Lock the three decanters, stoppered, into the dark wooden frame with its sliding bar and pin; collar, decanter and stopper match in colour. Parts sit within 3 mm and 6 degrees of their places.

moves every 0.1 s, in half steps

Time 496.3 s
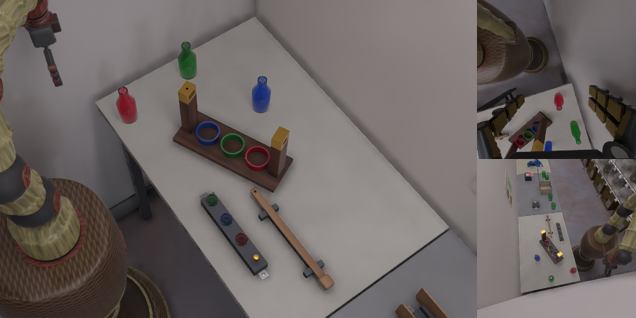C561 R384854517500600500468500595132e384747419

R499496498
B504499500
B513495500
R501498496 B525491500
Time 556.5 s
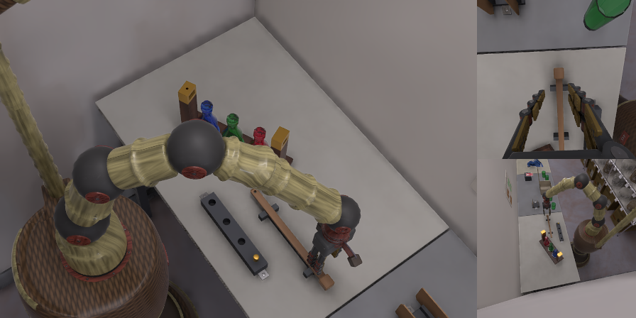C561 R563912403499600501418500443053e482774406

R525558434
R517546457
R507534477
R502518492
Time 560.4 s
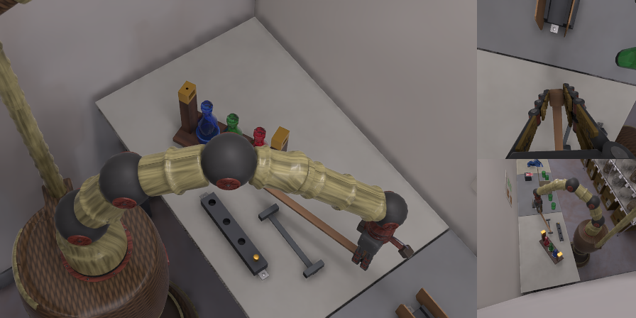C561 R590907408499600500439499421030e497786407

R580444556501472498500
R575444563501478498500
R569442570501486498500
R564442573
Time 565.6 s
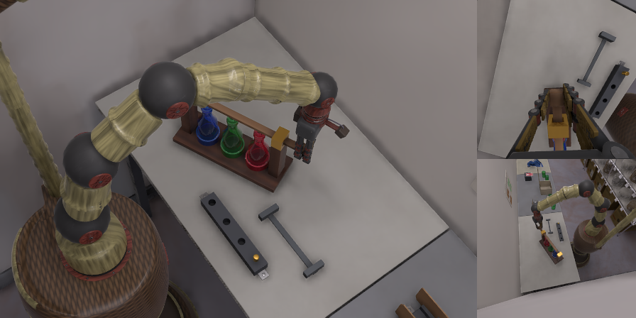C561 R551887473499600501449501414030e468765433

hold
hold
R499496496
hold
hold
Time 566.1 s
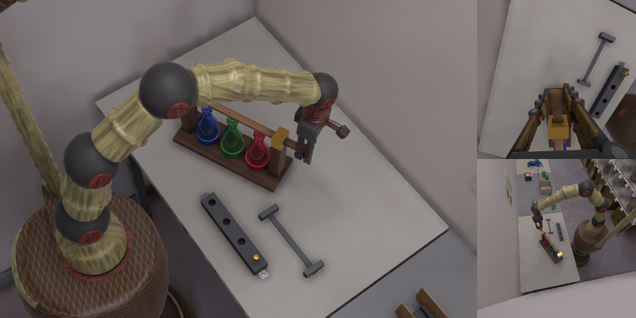C561 R551887472499600501449501414030e468766433

R491496502
R481496507
R476496510501500498500
R474496511
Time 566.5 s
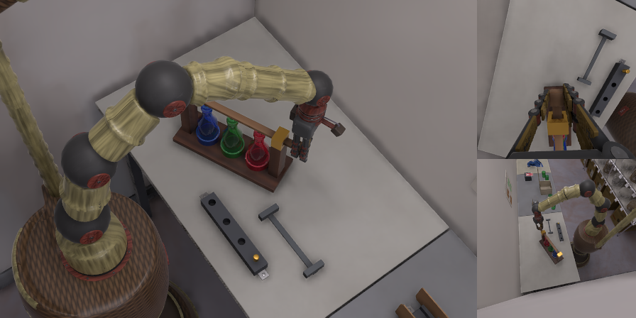C561 R548887474501600501449501414030e466765433

R474496511
R474496511
R477496508501500502500
R481496507
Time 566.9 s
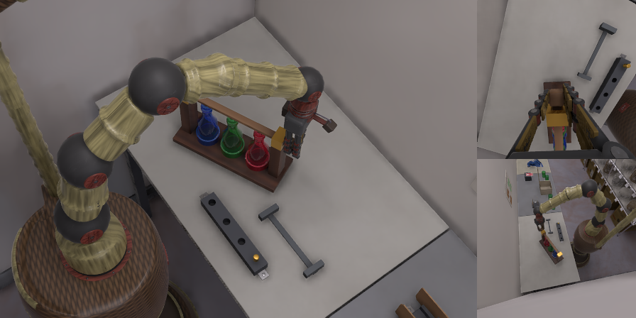C561 R544886477500600501449501414030e463763434

R484496506
R488496505
hold
R496496499
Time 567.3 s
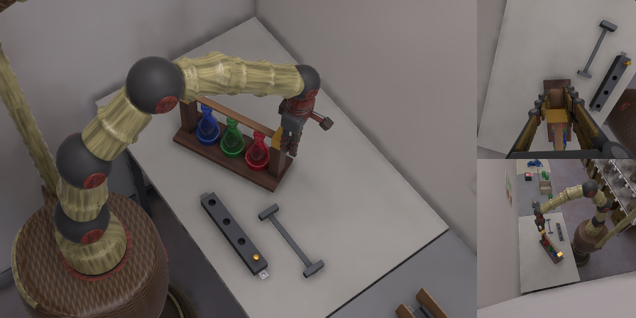C561 R542886478500600501449501414030e462763434

hold
hold
R497496497500500500512
hold
hold
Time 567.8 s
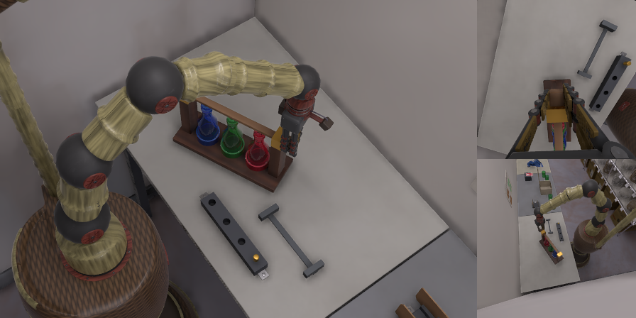C561 R542886478500600501449501414030e462763434

hold
hold
hold
R497498497
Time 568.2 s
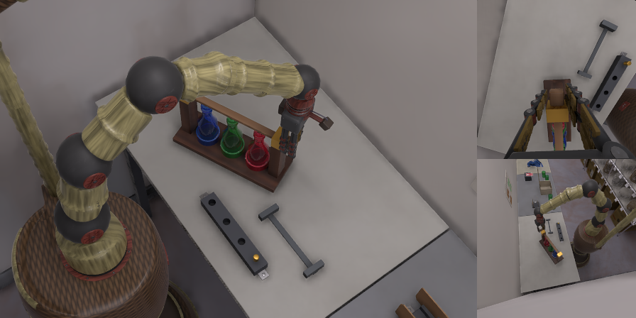C561 R542886478500600501449501414041e462763434

hold
R502488494
R509472490
R518456480
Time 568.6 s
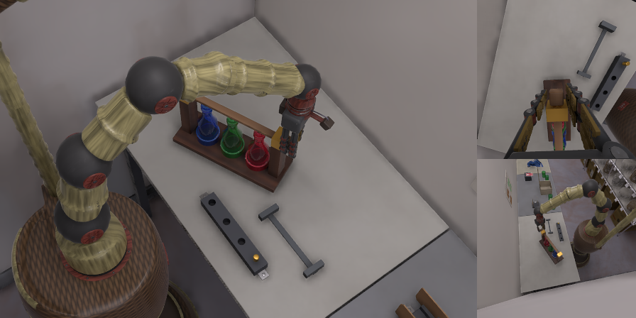C561 R543884477500600501449501414042e462762434

R522450467
R515460448500500500495
R500478429
R479506413
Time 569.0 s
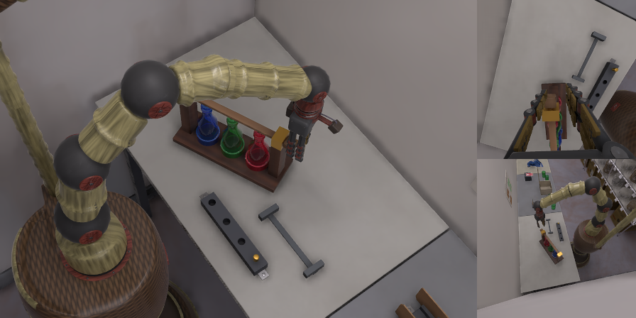C561 R545878468500600501449501414042e460760429

R466524403
R458538400
R455544402
R454548406
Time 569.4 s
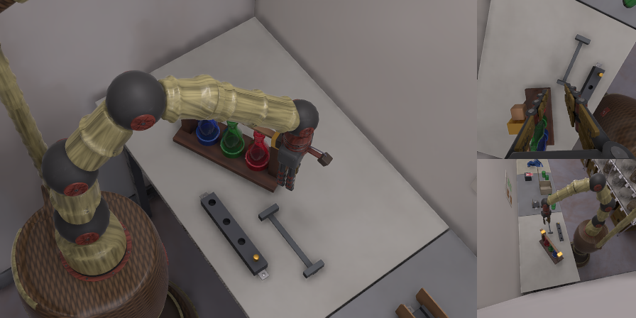C561 R538884449500600502449502414037e455757421

R453552410
R453556411
R452560413
R453564416
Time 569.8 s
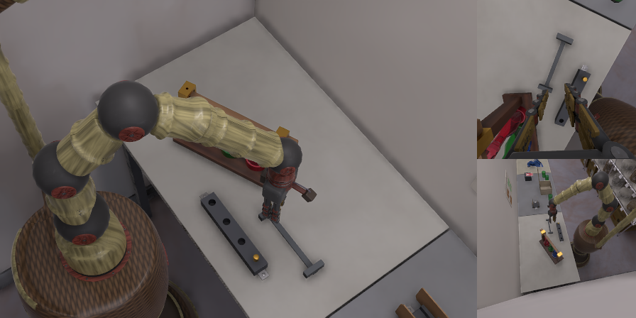C561 R530895434500600501449501414037e452757415

R455566418
R458566423
R462564431
R470556446
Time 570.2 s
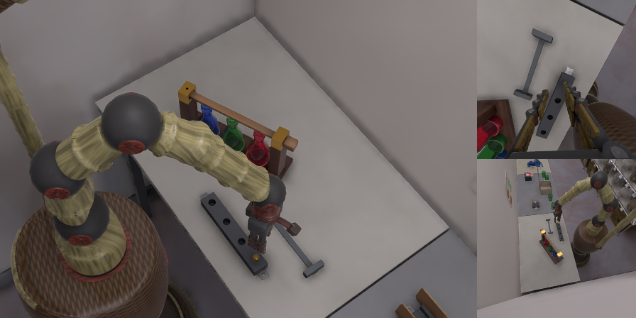C561 R521910416500600501449501414037e455760411

R479546465
R490530483
R495516494
hold
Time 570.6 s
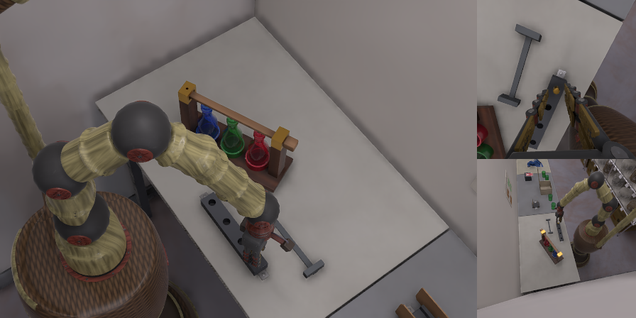C561 R518918411500600501449501414037e458763409

R498498501498500499500
hold
hold
hold
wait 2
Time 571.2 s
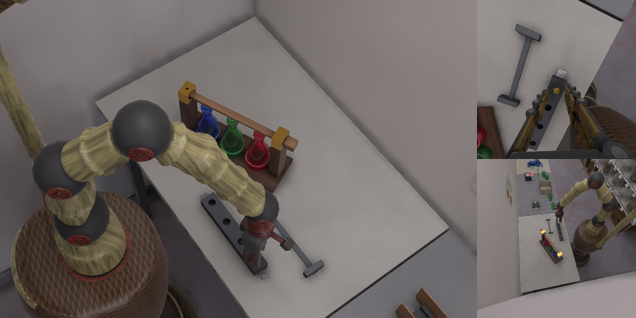C561 R518918412500600500449500414037e458763409

R498498499
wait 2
R498512499
R498524499500502500471
R498532501
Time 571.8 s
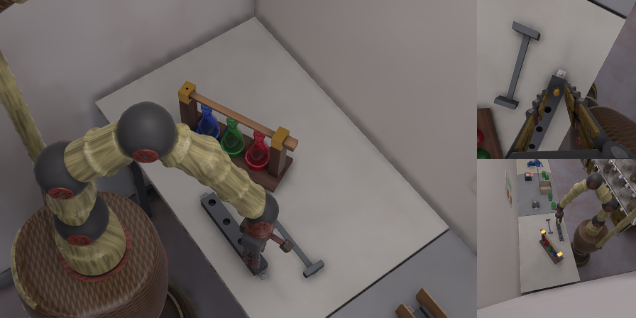C561 R518921412500600500448500414037e461764410

R500524500
R498514499
hold
hold
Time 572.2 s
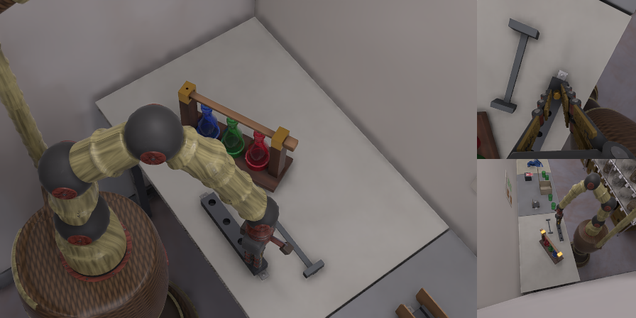C561 R519924412500600500448500414017e463766410

hold
hold
hold
hold
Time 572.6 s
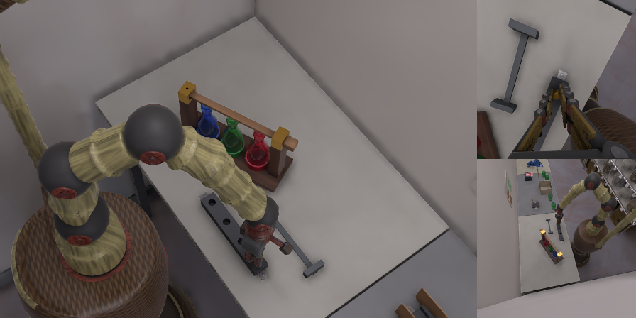C561 R519924412500600500448500414014e463766410

R498482499
R498468499
R498454499
R495452503
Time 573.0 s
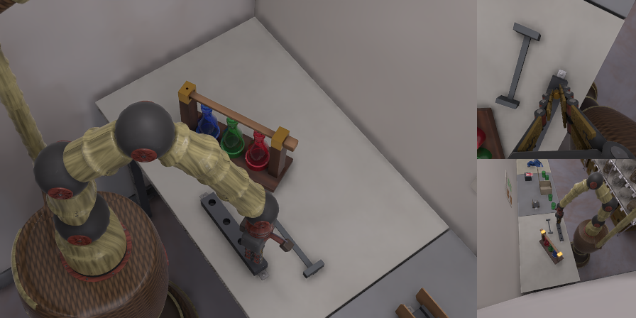C561 R518918412500600500448500414014e460764410

R491450516
R482452534
R471448558
R459442578
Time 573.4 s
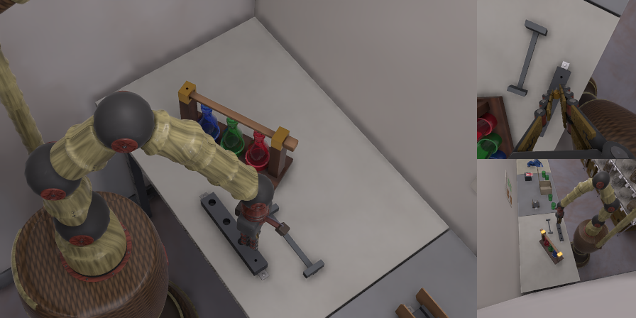C561 R514909420501600500448500414014e451759412

R452436588
R451436592
R451438592501498502500
R453440592
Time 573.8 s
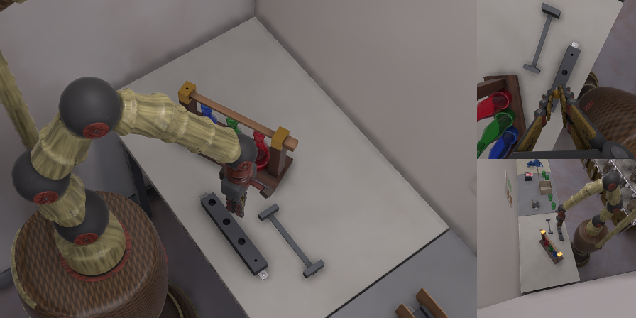C561 R505896439501600499449499414014e436753415

R455440591
R455440591
R454440593501500502500
R456440594
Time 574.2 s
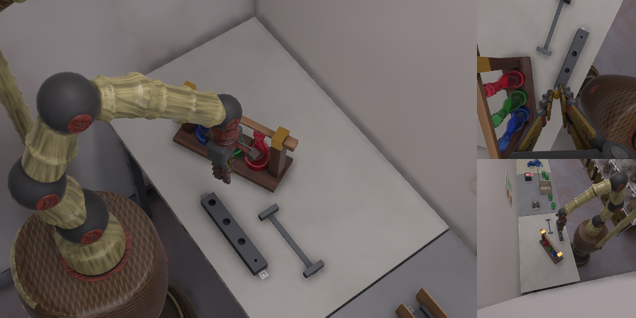C561 R496885458501600498449499414014e427751416

R458442596
R460444597
R459448599
R459452600
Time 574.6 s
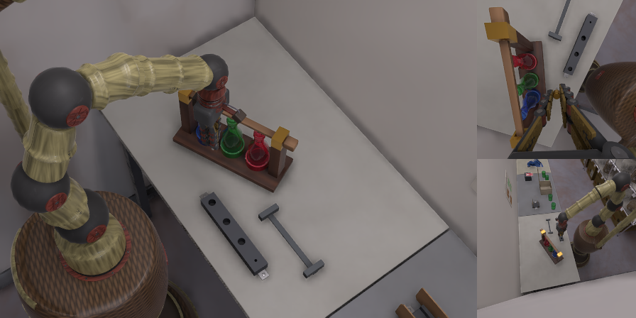C561 R488874477500600498449499414014e424749417

R456458602501500502500
R456464604
R455466606
R455470606
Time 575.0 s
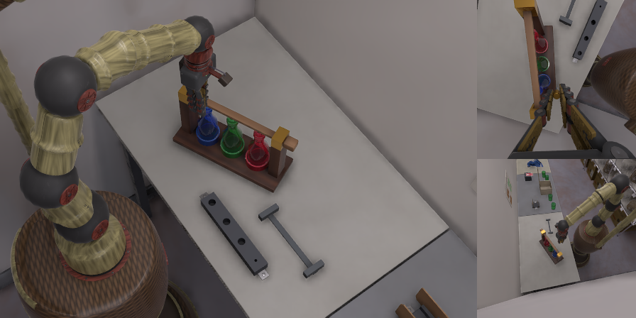C561 R479868498500600498449498414014e425749423

R454474603
R455476597
R464484581
R474494561
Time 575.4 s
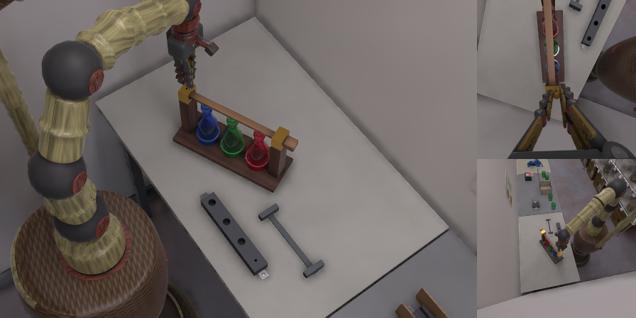C561 R471864517499600498449498414014e427751433

R486508533
R492518512
R498518499
R499510496
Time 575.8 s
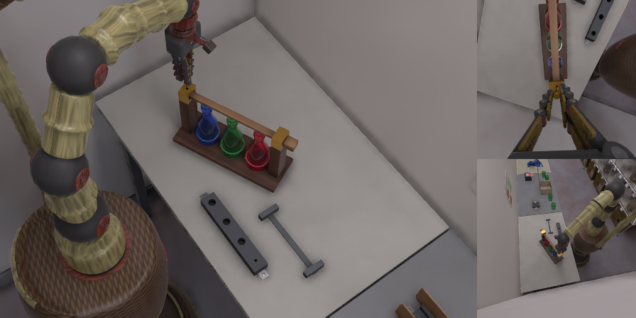C561 R470868520499600499449498414014e428752436

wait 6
R499496496
hold
hold
hold
R497500497
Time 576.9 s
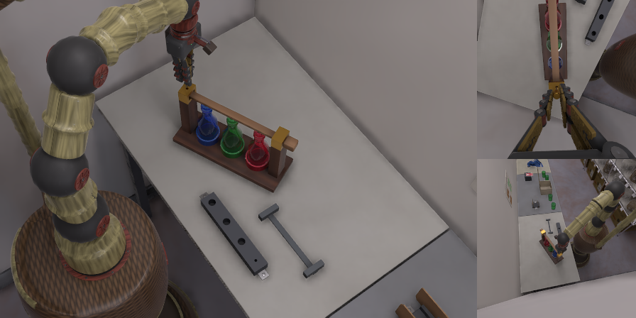C561 R470868520499600499449498414014e428752436

R497504497502500501500
R497508495504500499500
R497508495
R497508495
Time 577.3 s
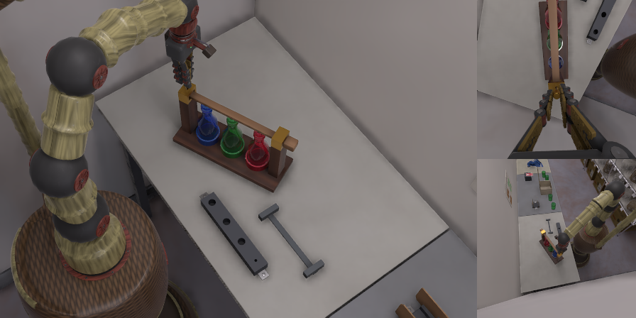C561 R470870519499600501449500414014e428752436

R499508498501498498500
R499510498
R499510498
R499508498
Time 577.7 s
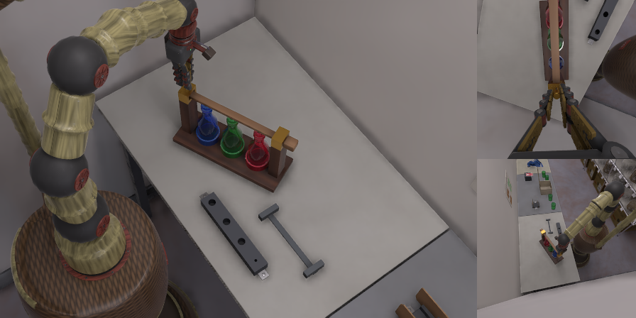C561 R470873520500600501450501413014e428753437

R499508496502500501500
R499508496
R499508496
R499508498
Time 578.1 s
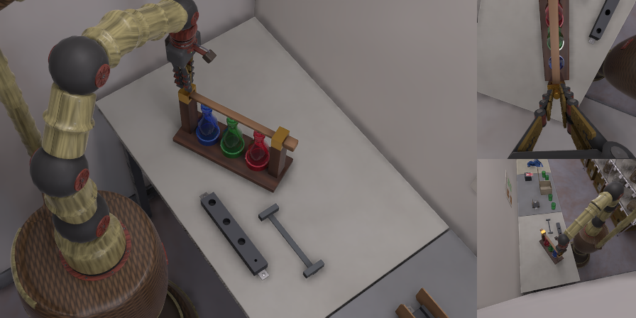C561 R470875519500600501450501413014e429753437

R499510498
R499510498
R499508498
R497508497
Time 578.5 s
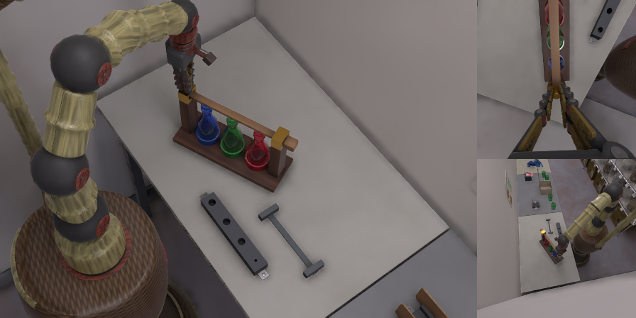C561 R470878520500600501450501413014e429754439

R497506495
hold
R499500498
hold
hold
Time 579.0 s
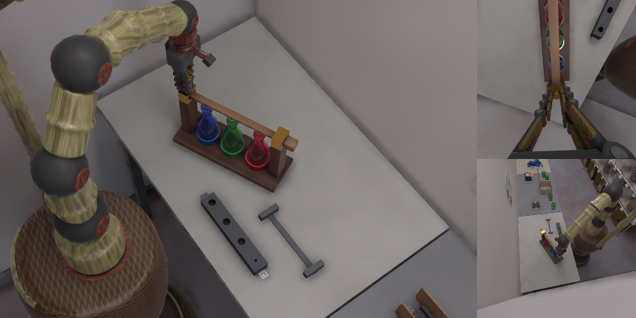C561 R470878519500600501450501413014e430754439

R499496498
hold
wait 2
R499496498500500500512
hold
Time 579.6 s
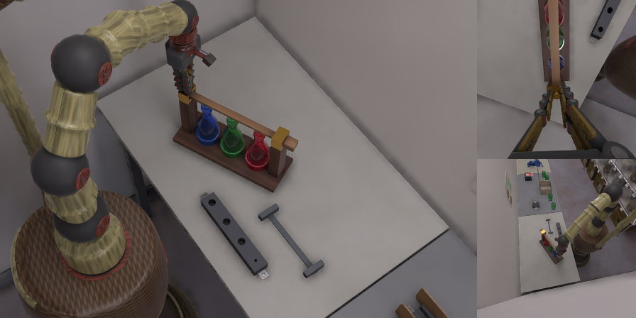C561 R470878520500600501450501413014e430754439

hold
hold
hold
hold
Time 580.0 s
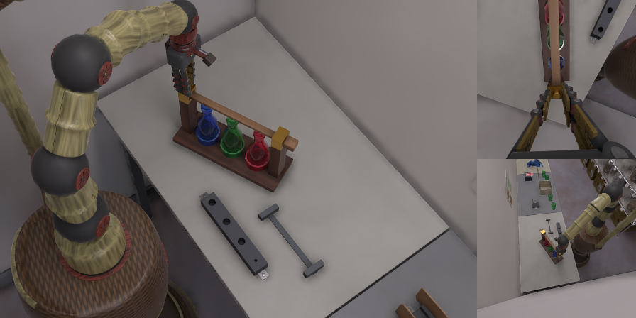C561 R470878520500600501450501413026e430754439

hold
hold
R499496496500500500540
R499488496500500500540
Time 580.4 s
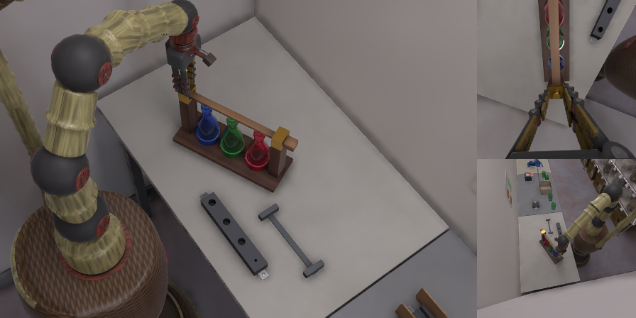C561 R470878519500600501450501413033e430754439

R499476496501500498540
R497454497501502498539
R497436497
R499420498
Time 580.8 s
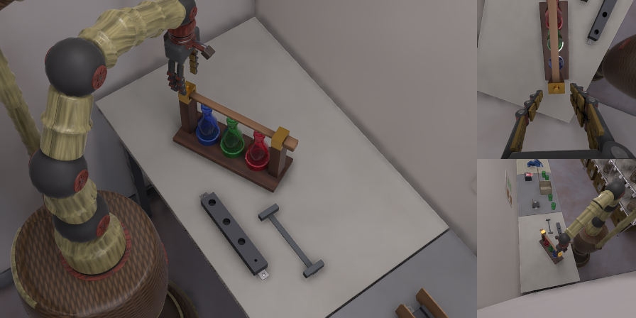C561 R470869519501600501449501414067e428752436

R501414498
R500416500
R499430498
R499450498
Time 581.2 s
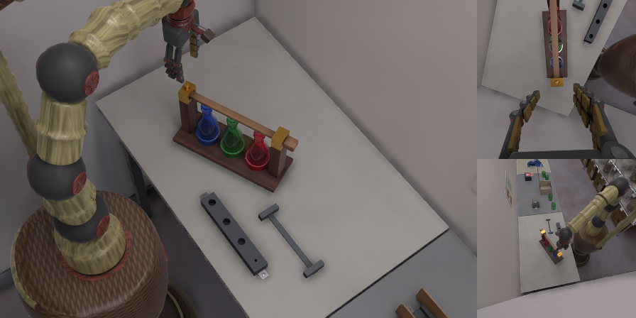C561 R470854519501600501449501414075e425749431

R499468498
R499482498
hold
hold
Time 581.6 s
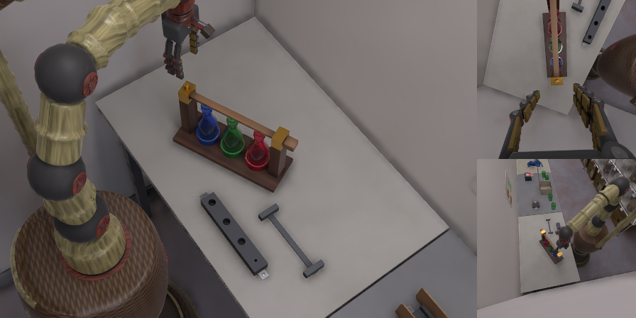C561 R470851519500600501449501414075e425749430

hold
hold
hold
hold
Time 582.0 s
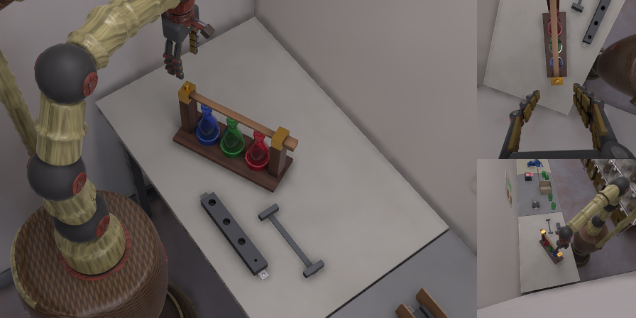C561 R470851519500600501449501414075e425749430

hold
hold
hold
hold
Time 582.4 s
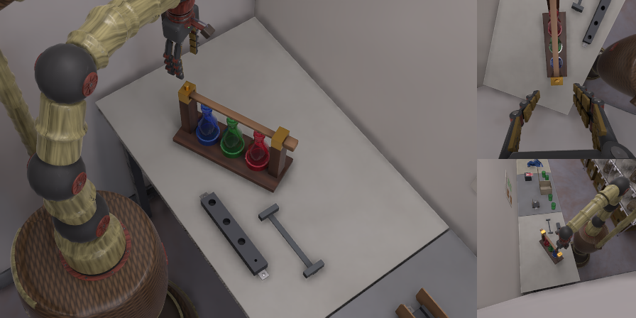C561 R470851519500600501449501414075e425749430

done
